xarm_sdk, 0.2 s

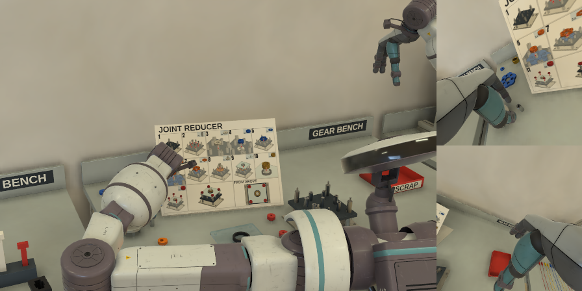R 720 -221 459, 0 0 -100, 100 0 0, 119, tips 21 -13 152, 30 130 154, 6 130 155. L 616 550 70, 3 2 -100, -86 -50 -4, 12, tips 21 -35 153, 23 -81 155, 9 -54 93. Base. Camera -960 575 959, 91 -14 -39, -14 -99 2
right.set_servo_cartesian([719.7, -220.7, 458.9, 179.8, 0.1, 90.0])
right.set_gripper_position(850)
right.move_thumb(21.3, -13.5, 151.9)
right.move_index(30.0, 129.6, 153.6)
right.move_middle(5.7, 130.2, 154.5)
left.set_servo_cartesian([616.2, 549.7, 69.9, -177.9, 0.2, -59.7])
left.set_gripper_position(88)
left.move_thumb(20.9, -34.9, 153.4)
left.move_index(23.3, -81.0, 155.1)
left.move_middle(8.9, -54.1, 93.1)
base.move(0.0, 0.0, 0.0)

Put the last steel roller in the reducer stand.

right.set_servo_cartesian([719.7, -221.0, 458.8, 179.8, 0.1, 90.0])
left.set_servo_cartesian([622.1, 545.9, 60.9, -177.9, 0.3, -59.7])
left.set_gripper_position(87)
left.move_thumb(21.0, -34.7, 153.5)
left.move_index(23.4, -80.3, 154.2)
left.move_middle(8.9, -54.2, 92.4)
base.move(0.0, 0.2, 0.0)
